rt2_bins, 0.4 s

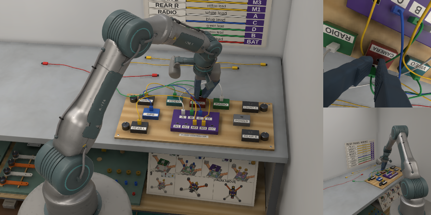R 382 -505 827, 22 2 -98, 24 97 7, 10. Base. Camera -950 -66 1964, 74 -17 -65, -24 -97 -3

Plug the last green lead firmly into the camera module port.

0 119 134 134 128 128 128 254 128 128 128
